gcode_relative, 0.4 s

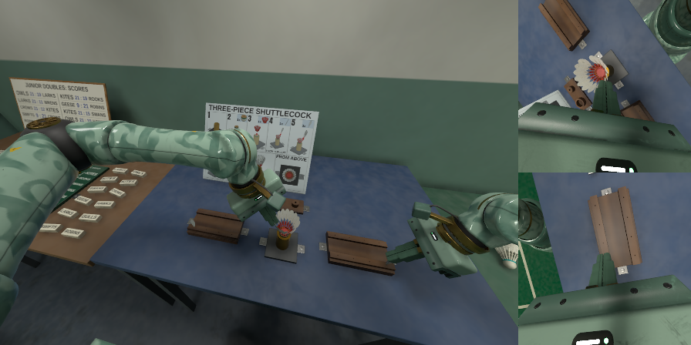R 398 -266 924, 0 42 -91, 100 -1 0, 0. L 400 33 991, 6 -39 -92, -58 74 -35, 0. Base. Camera 159 17 1352, 74 15 -66, 20 -98 0

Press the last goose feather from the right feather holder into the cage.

T1 G91 G1 X0.1 Y0.0 Z13.6
